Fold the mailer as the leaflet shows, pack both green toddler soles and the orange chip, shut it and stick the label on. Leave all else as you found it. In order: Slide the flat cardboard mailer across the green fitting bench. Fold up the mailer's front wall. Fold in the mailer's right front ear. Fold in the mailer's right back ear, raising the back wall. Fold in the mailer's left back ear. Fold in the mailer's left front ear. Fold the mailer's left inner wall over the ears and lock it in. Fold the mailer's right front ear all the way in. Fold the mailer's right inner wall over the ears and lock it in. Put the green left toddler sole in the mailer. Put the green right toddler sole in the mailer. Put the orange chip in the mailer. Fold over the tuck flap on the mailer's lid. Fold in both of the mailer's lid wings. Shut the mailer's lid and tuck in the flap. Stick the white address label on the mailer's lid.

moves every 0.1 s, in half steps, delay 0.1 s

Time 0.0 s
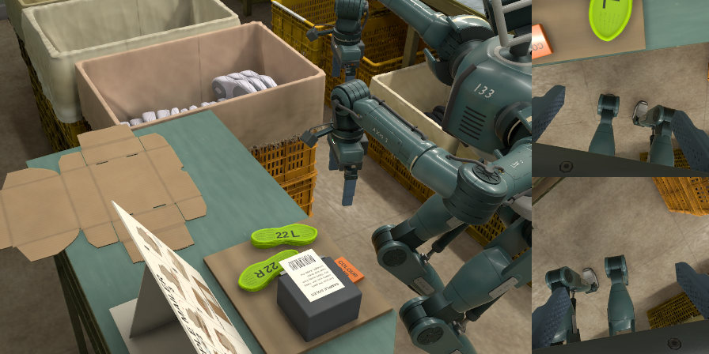C538 R554704601500600500484500599110e577660672 L545710507500600500483500599110e594666451

hold
R500496500 L500496500
R500488500e500486500 L500486500e500488500
R500474500e500472500 L500474500e500472500
R500462500e500460500 L500462500e500460500
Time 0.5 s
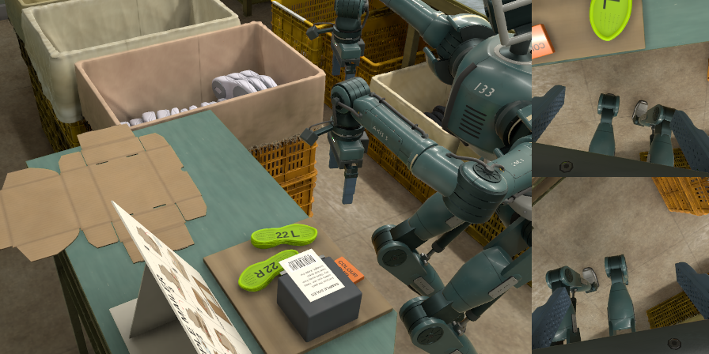C538 R554701601500600500484500599110e577657672 L545706507500600500483500599110e593663451

R500452500e500456500 L500452500e500456500
R500446500e501452498 L500446500e499452502
R500450500e500456500 L500452500e500454500
R500454500e500456500 L500454500e500456500
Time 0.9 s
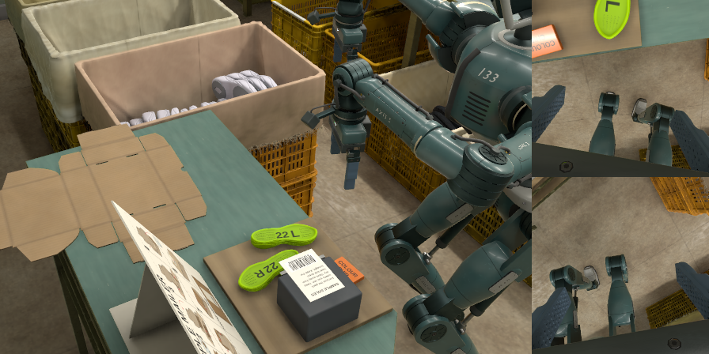C538 R554691602500600500484500599110e577648672 L545696507500600500483500599110e594653451

R500456500e500456500 L500456500e500456500
R500456500e500456500 L500456500e500456500
R500458500e500458500 L500458500e500456500
R500458500e500458500 L500458500e500458500
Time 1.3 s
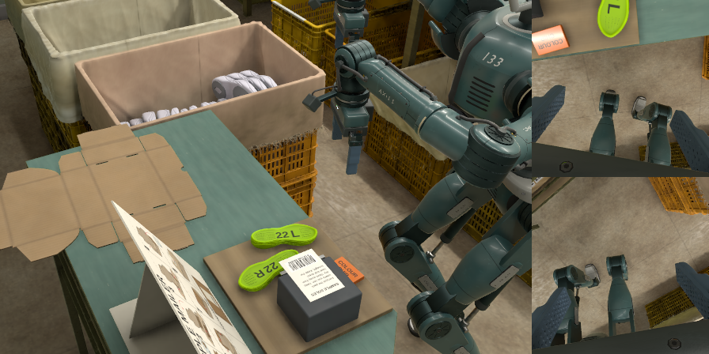C538 R554681602500600500484500599110e577638672 L545687507500600500483500599110e594644451

R500460500e500458500 L500460500e500460500
R500458500e500458500 L500458500e500458500
R500458500e500458500 L500460500e500458500
R500460500e500458500 L500460500e500458500
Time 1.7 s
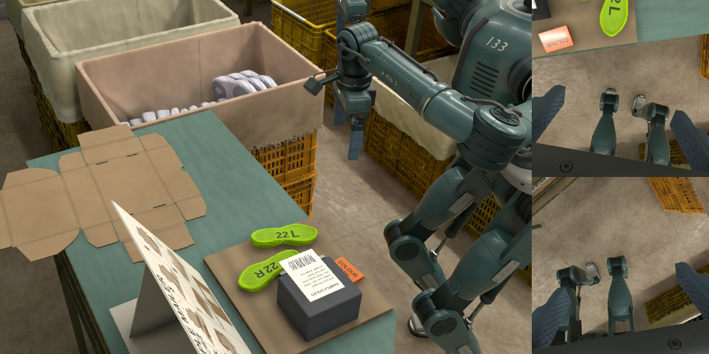C538 R554673602500600500484500599110e577630672 L545678507500600500483500599110e594635452

R500460500e500458500 L500460500e500460500
R500464500e500462500 L500464500e501462498
R500476500e499468502 L500476500e501468498
R500490500 L500490500
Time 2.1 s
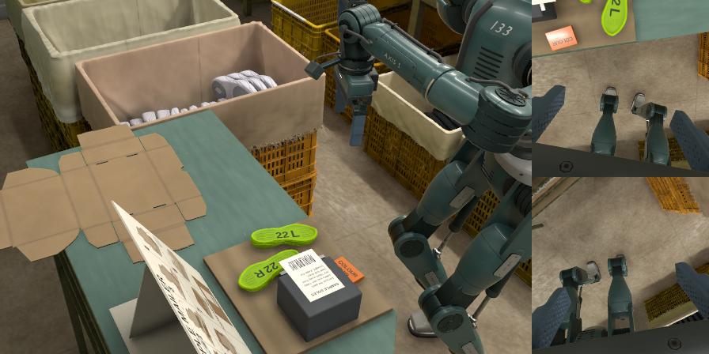C538 R554665602500600500484500599110e577622672 L545671507500600500483500599110e594627451

hold
R500500500
hold
hold
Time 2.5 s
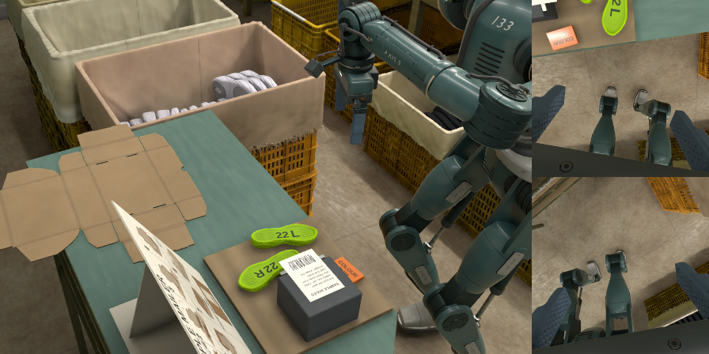C538 R554665602500600500484500599110e577621672 L545671507500600500483500599110e593627451

L500498500
B502498502
B506494506
B511488510
B515483515
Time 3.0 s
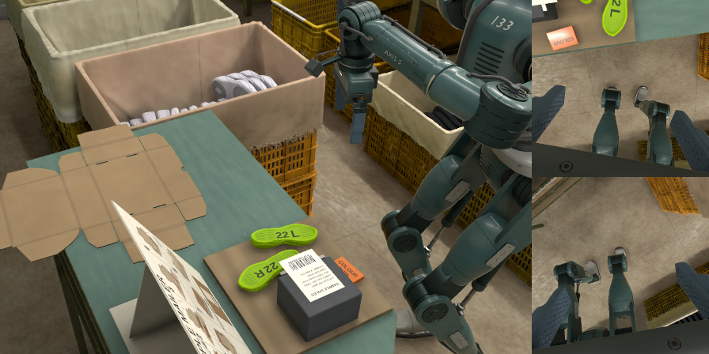C538 R552665602500600500483500599110e572621673 L544670507500600500482500598110e593627452

B520479519
B524475523
B527472526
B530469529
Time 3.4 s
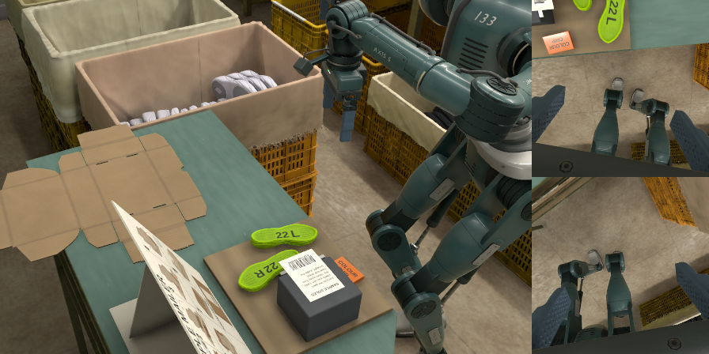C538 R540665603500600500477500597110e554621676 L538670508500600500476500597110e589627457

B533466531
B535464533
B536463534
B536463535
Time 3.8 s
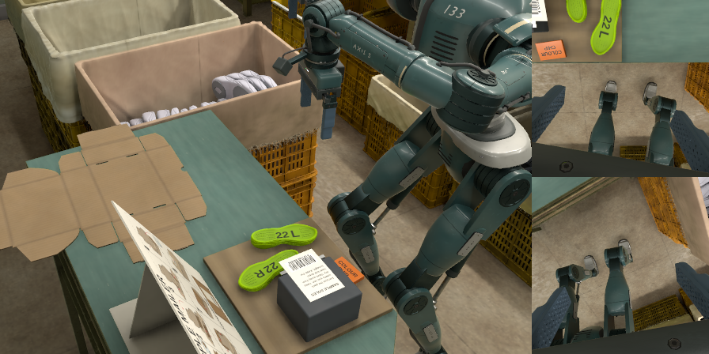C538 R520665605500600500468500595110e527621678 L527670510500600500467500594110e582627464

B536463534
B535464534
B533466532
B531468530
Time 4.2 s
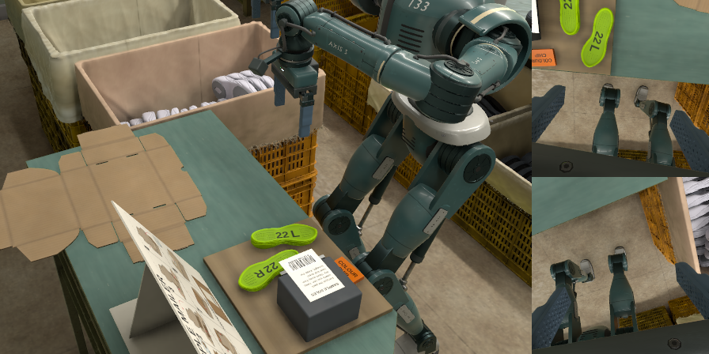C538 R499665604500600500459500591110e499621678 L515670511500600500458500591110e575627470

B529471527
B525474525
B521477521
B517481517
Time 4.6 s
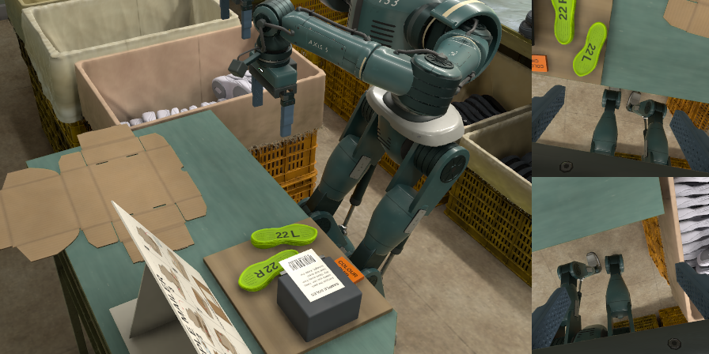C538 R482665602500600500452500588110e479621675 L506670510500600500451500587110e570627474

B513486512
B508492508
B504496504
hold
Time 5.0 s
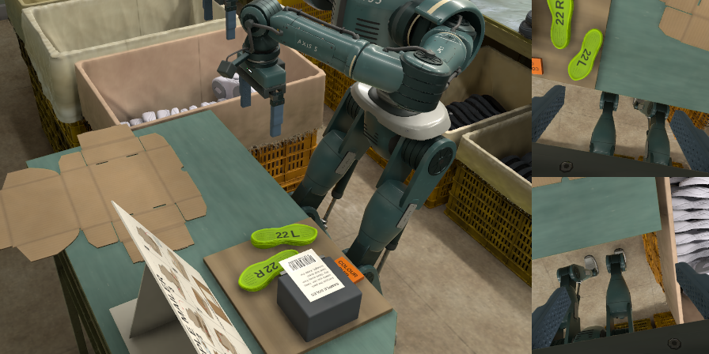C538 R476665601500600500449500586110e471621674 L502670509500600500448500585110e567627475

hold
hold
hold
hold
R501500498499502497500
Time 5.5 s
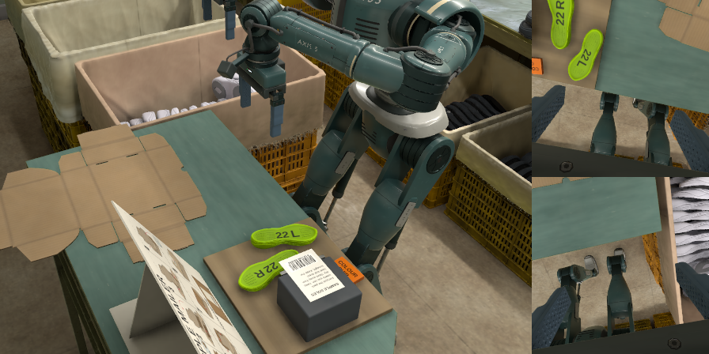C538 R476665601500600500449500586110e471621674 L502670509500600500448500585110e568627475

R506502492498504495500
R515506483494510488500
R523508471491516481500
R530510461489524471500e494502488
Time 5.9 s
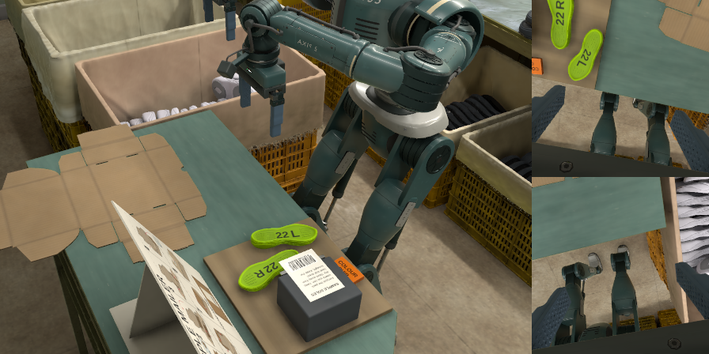C538 R478666598506600497454505588110e470622673 L502670509500600500448500585110e567627475

R536508451488530464500e493504488
R542502440487538456500e491508482
R544494430486546449500e490512480
R540486419488554441500e488516479
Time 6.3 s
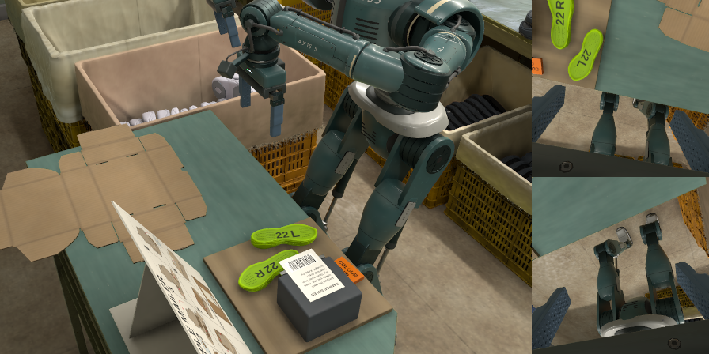C538 R486667587532594485480522595110e468623669 L502670509500600500448500585110e567627475

R536474409491560434500e487516476
R528464398495568427500e487518472
R512454391499574418500e487522472
R490448385505578410500e487526472
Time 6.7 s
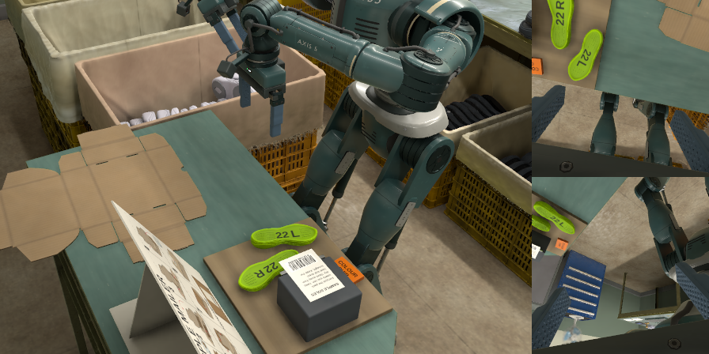C538 R493661568560569459536522591110e466627663 L502670509500600500448500585110e567627475

R462446383511582401500e487528467
R432452382515586392500e489530473
R402464385519588385500e489534468
R373484394521588380500e489538466
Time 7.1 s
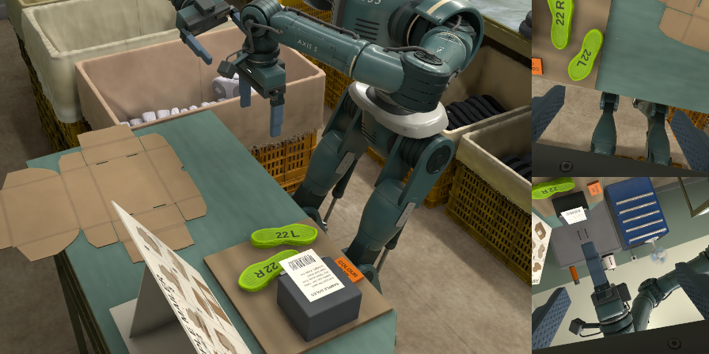C538 R483650543561528426579468552110e463633656 L502670509500600500448500585110e567627475

R347510408524588374500e491540467
R329542426524588370500e493544468
R323578450524588365500e494546466
R324612475522588364500e497546465
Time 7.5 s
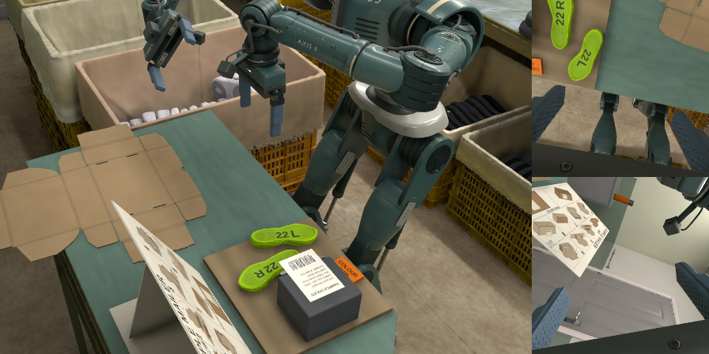C538 R451654525518506402532405500110e461641649 L502670509500600500448500585110e567626475

R337632498518588369500e499546469
R362620517512584380500
R390580523505576396500
R414536523500568411500e501512478
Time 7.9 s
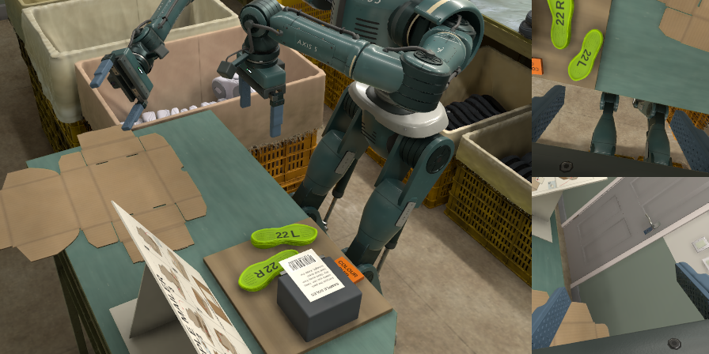C538 R420679524471525408440420497110e461647642 L502670509500600500448500585110e567627475

R439512522496560419500
R464510521496550423500
R483512516496544425500
R499518515497540426500
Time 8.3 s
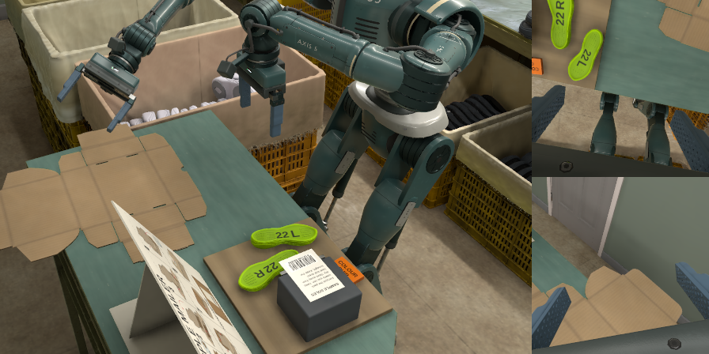C538 R408683528457546422411466529110e461647639 L502670510500600500448500585110e567627475

R512534517500536425500
R520558518503536424500
R526584524506540421500
R533594524507540424500
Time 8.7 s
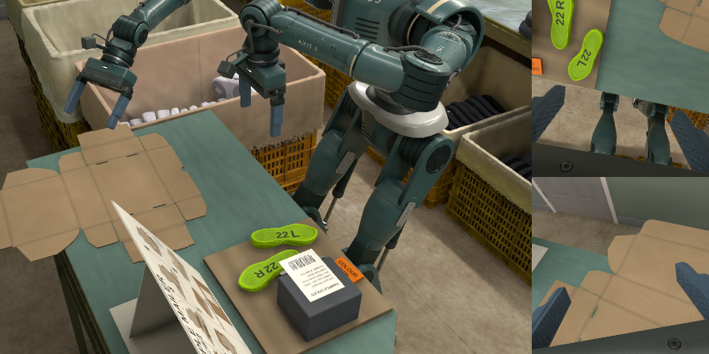C538 R411692532469568434417515554110e462649634 L502670510500600500448500585110e567627475

R535586525509538434500
R534570521509532444500
R530554516507526457500
R525540512506518468500
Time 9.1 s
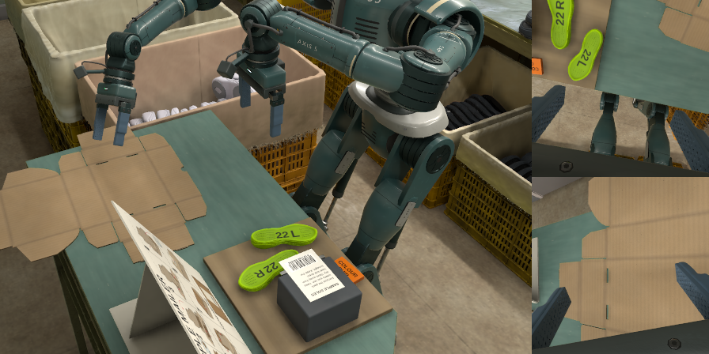C538 R418709537489582444448543574110e463655631 L502670509500600500448500585110e567627475

R516524508505512480500
R509512504502506490500
hold
hold
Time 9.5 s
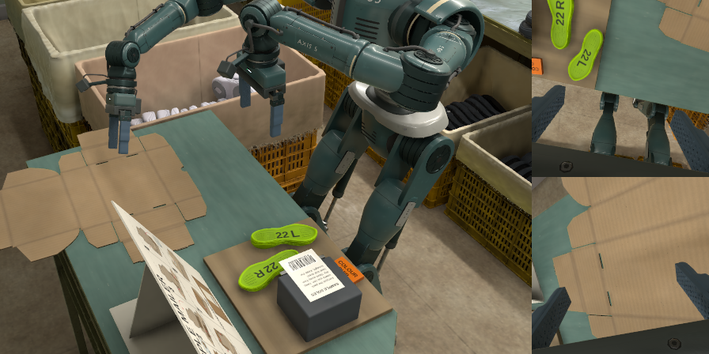C538 R421713538496585447460547579110e464657630 L502670509500600500448500585110e567627475

hold
L476520509496520503460
L453540515492540507460
L441550521491548509460
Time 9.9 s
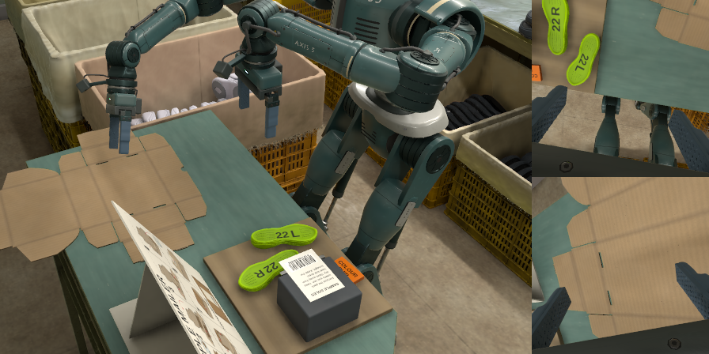C538 R421713538496585447460547579110e464657630 L498674511498600497460501592097e564628477

L441548521490548511460
L442548519490548511460
L442548519489548508460
L442548519489548508460
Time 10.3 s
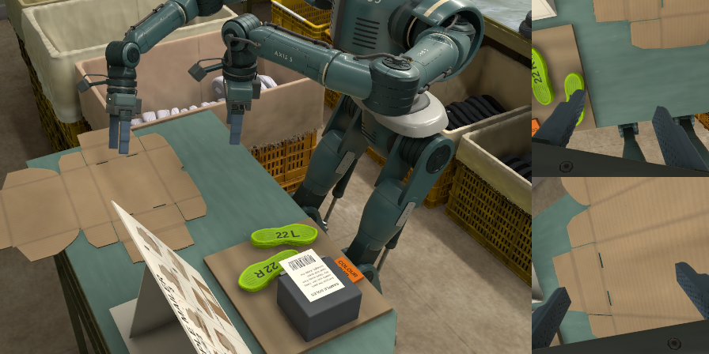C538 R421713538496585447460547579110e464656630 L485685515489599493494507600061e555633481

L442546519490548511460
L442548519490548511460e470516521
L442548519491548509460
L441546521491548509466
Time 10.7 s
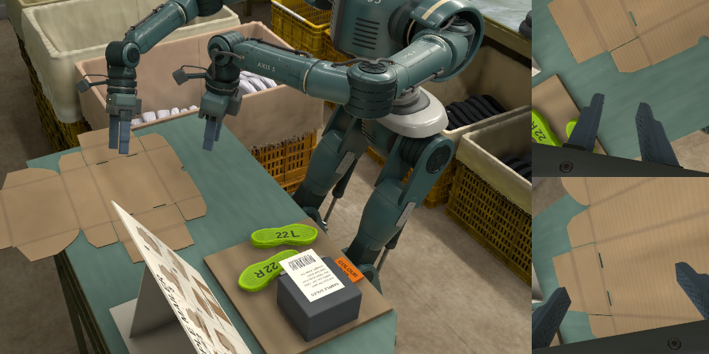C538 R421713538496585447460547579110e464657630 L473695519480598491528515595025e548637486

L442546519490548511500
L442548519490548511500
L442546519490548511500
L441546521491548509500
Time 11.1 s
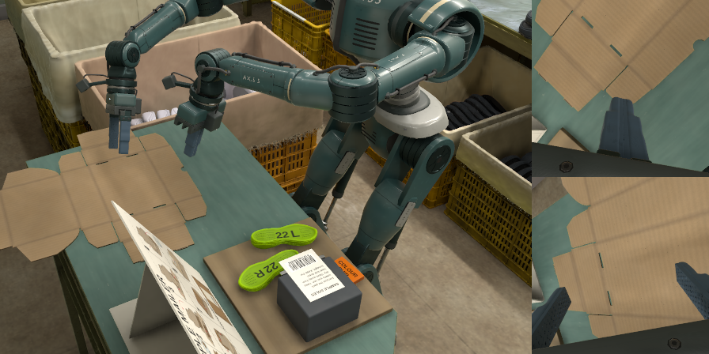C538 R421713538496585447460547579110e464657630 L460705523471595493558524578000e542644491

L442548519491548509500
L442548519490548511500
L446544516490546511500
L465526512495530506500
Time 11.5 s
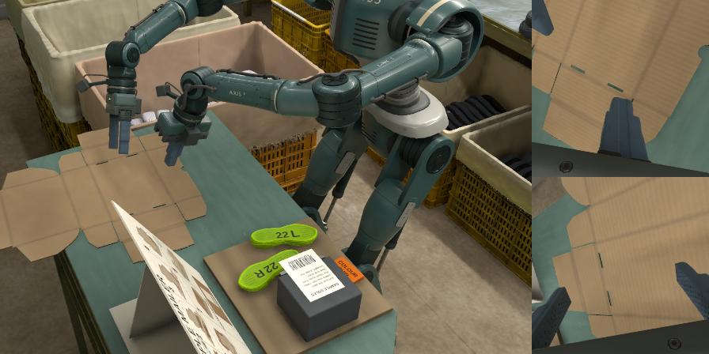C538 R421713538496585447460547579110e464657630 L448715527463593498579532552000e536651498

L487510505
hold
hold
R498516499500500500460 L499514497
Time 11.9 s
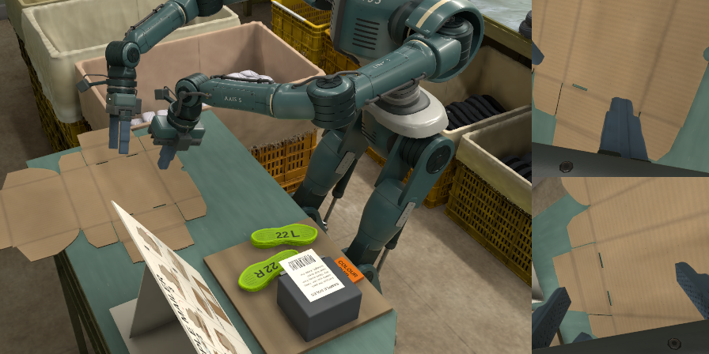C538 R421713538496585447460547579110e464657630 L447716527462593499581533548000e535652500

R496532498500500500460 L495528496e494506508
R496540498500500500460 L495536496e496512509
R496538498500500500460 L495532497
R496538498500500500460 L495534496
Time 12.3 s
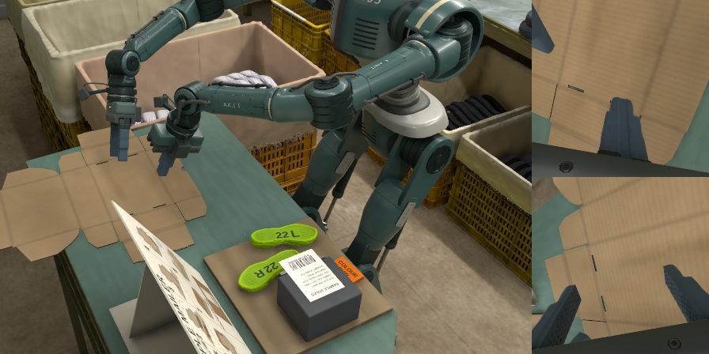C538 R421720538496585447460547579078e465660628 L446722526462593499581533548000e535655501

R497538496500500500460 L494534495
R497538496500500500460 L495534496
R496538498502500501460 L495532496
R496540498502498501460 L495534496
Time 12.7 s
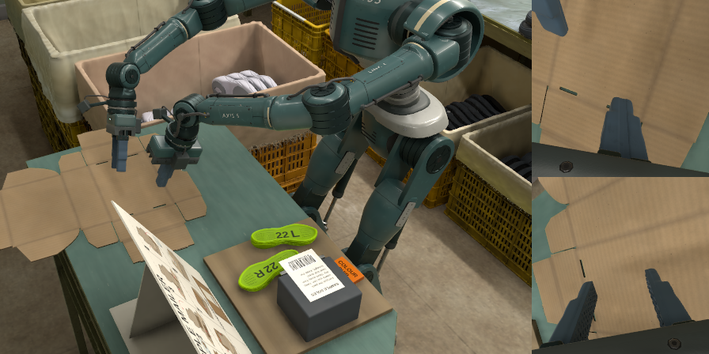C538 R420728537496585447460547579042e467665624 L445729526462593499581533548000e534659504

R496538498500500500460 L494534495
R496538498500500500467 L495534497
R496534498 L495530497
R499522497 L497520496
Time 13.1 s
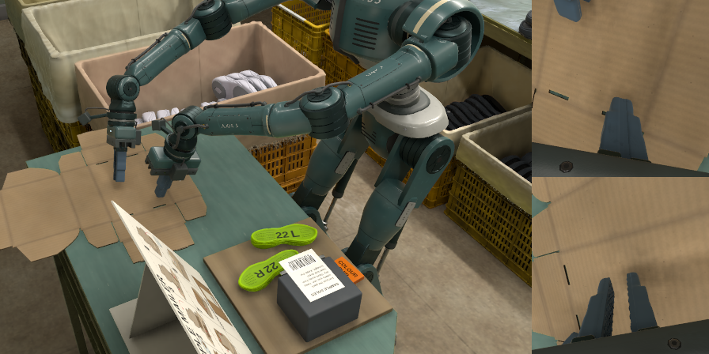C538 R419736537496585448459547579006e470669619 L444736525462593499581533548000e533663507

hold
hold
R499500502
L500502500
R499506497 L498506499
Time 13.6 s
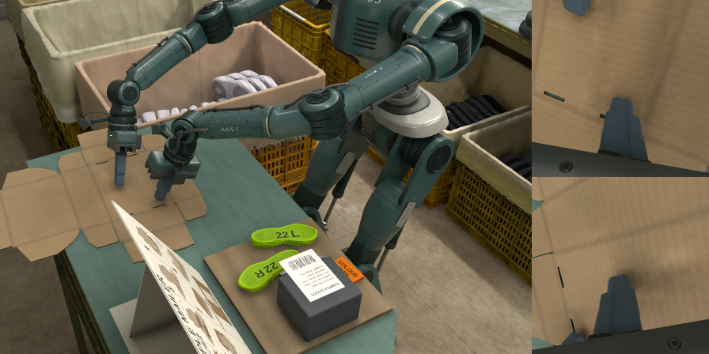C538 R419737537496585448459547579000e470669618 L443737524462593499581533548000e533664507

R501510494 L496510500
R502512492 L496512500
R502514492 L495514502
R503516493 L495514502
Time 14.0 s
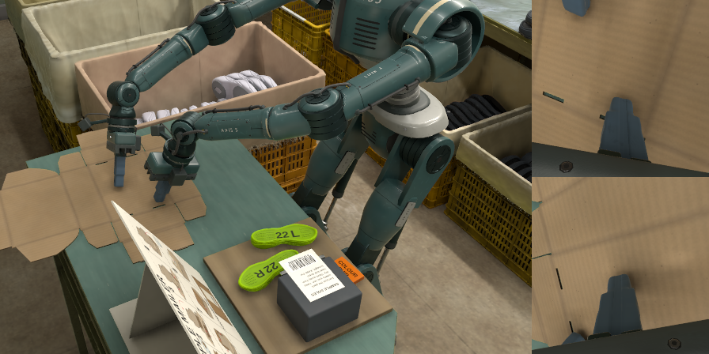C538 R418738536495585447459547579000e472670615 L443738524462593499581534548000e533665509

R505516494
L496514503
R505516494
hold
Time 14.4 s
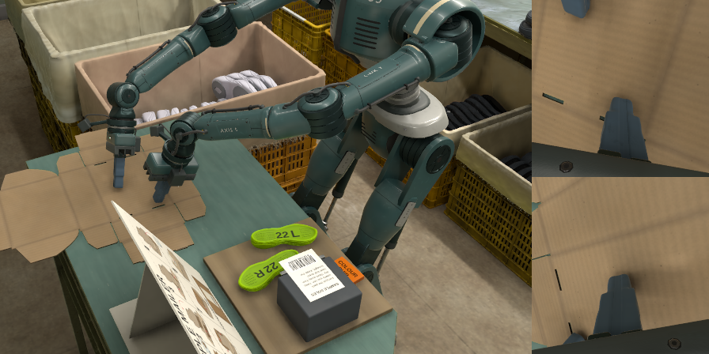C538 R418739536495585447459546579000e472670614 L442738524462593499581534548000e532665509

hold
hold
R512516497 L506516505
R519518502502498496500 L513518510
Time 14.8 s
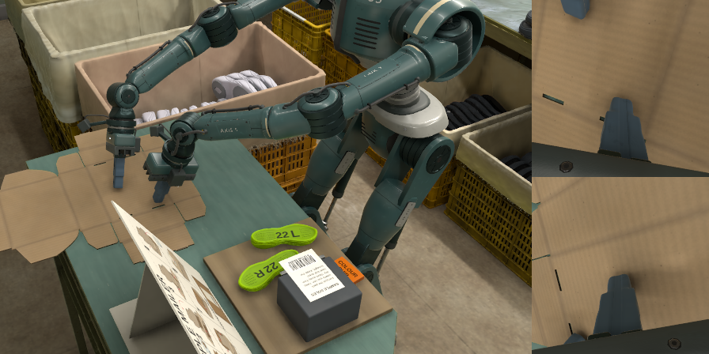C538 R418739536495585447459546579000e472670614 L442738524462592498581534548000e533665509

R532518508503496495500 L527518517
R542518515503496495500 L538518522501498498500
R552520522503496493500 L547518527
R556520526504494491500 L554518532
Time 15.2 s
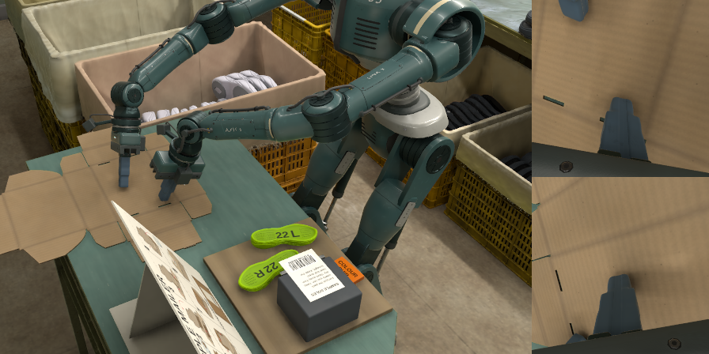C538 R424738538497585447459547578000e469671624 L448738527461592497580535549000e536664503

R562520529504494491500 L558520532
R561520531506494492500 L560520533504498497500e519498474
R561520531506494492500 L560520533
R561520531506492492500e495500539 L560518533503498495500
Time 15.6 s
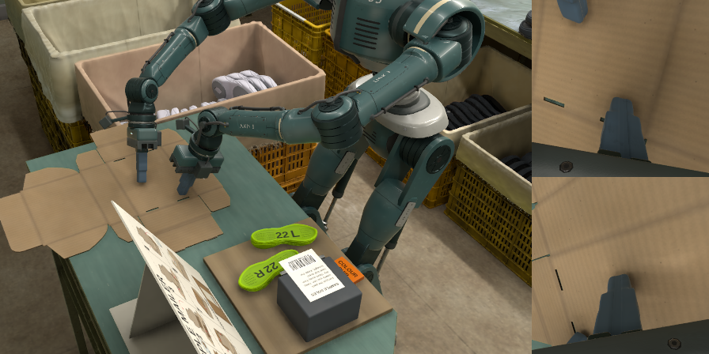C538 R434738543502586449458547578000e467670636 L458738533460592497579536550000e540663497

R561520531506494492500e496498538 L561520531
R561520531506494492500e498498537 L561520531503498495500
R560520533506494492500e499500535 L559518530502498496500
R560520533506494492500 L558518532502498496500
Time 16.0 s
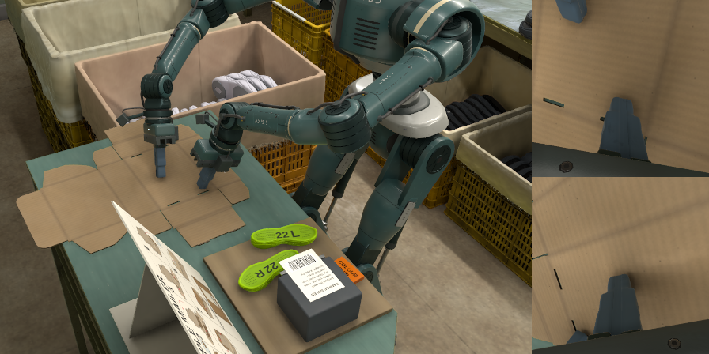C538 R445738549507587451456547577000e466669644 L469738539461592497579535551000e543663494

R560520533506494492500 L561520531
R561520531506494492500 L561518531502498496500
R562520532506494492500 L561518531
R560520533506494492500 L559518530502498496500
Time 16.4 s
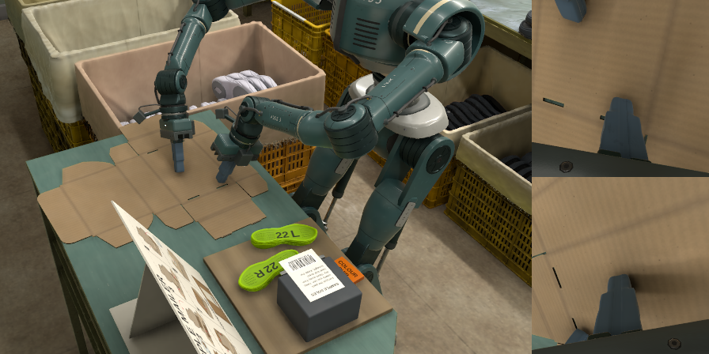C538 R456738555511587452455547576000e466668651 L480738545460592496578536552000e546664492

R554520530506494492500 L553518527
R548520525506494492500 L547518522
R537520520 L534518516502498496500
R528520515e500498504 L525516512
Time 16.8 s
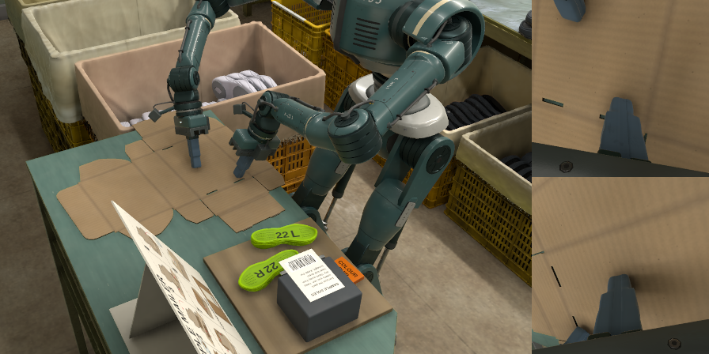C538 R465738559516588455455548575000e466668655 L490739551460592496577536552000e547666491

R519520511504498497500e500498500 L516516508
Re501504498
hold
hold
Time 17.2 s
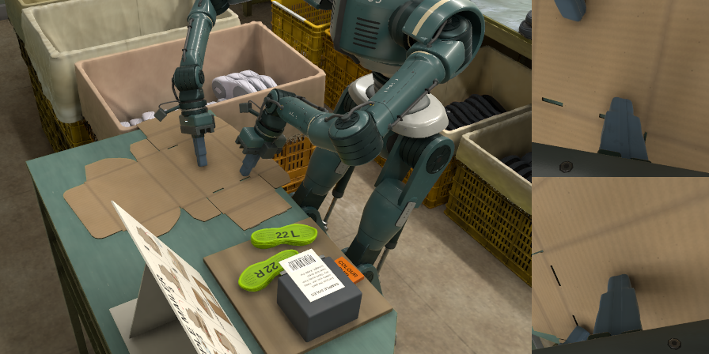C538 R467738560517588455454548575000e466667656 L492739552460592496577536553000e547667491

R509520509504504497500 L504516500500504496500
R512520512504508497500 L504516500500510496500
R513520515504510497500 L505516498502512496500
R513520515504512497500 L504516497502512496500e503494495
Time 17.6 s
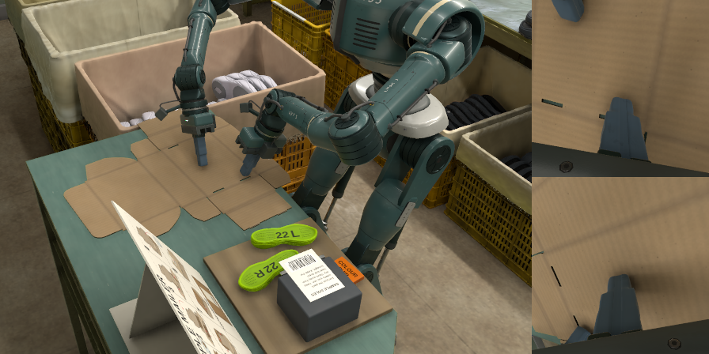C538 R468738561515587454457548577000e466667657 L492739552461592498580535549000e548666490

R513520515505512498500 L502516496501510498500
R512520512505508498500 L502516496499508497500
R510520511504504497500
R509520509 L500516496499502497500
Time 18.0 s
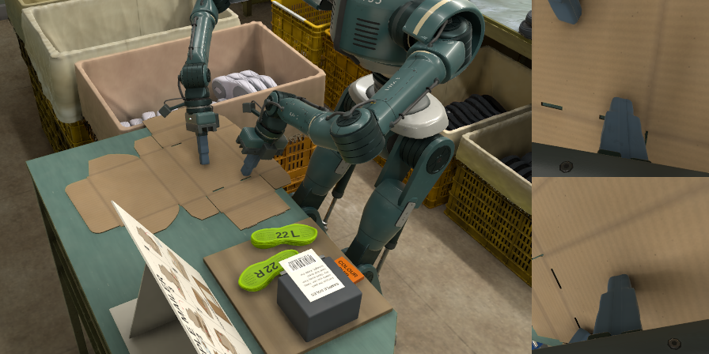C538 R469738562512588453463548580000e467667659 L492739552461592501583534544000e548665490

hold
hold
R503524504 L499500497
R499528502 L503484504500498500540
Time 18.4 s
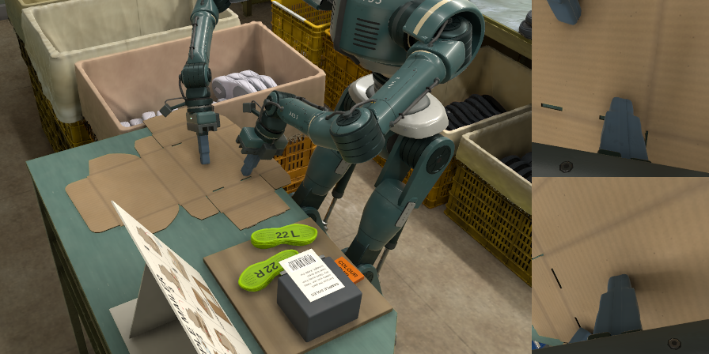C538 R469738563512587453464548580000e467667659 L492739552462592501583534543000e547664490

L516472527499494506540
R498528504504500500500 L528470553498486514540
L532484568495480520540
L528496573493478523540
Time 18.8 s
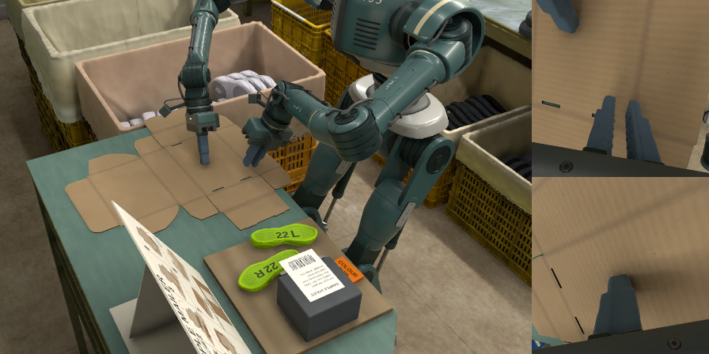C538 R469738562513587453464548580000e467668659 L497733559456590497578540548022e544668495

L525504574493478525534
L520506569495478524500e466550586
L501520540497486516500
L479536508499494506500
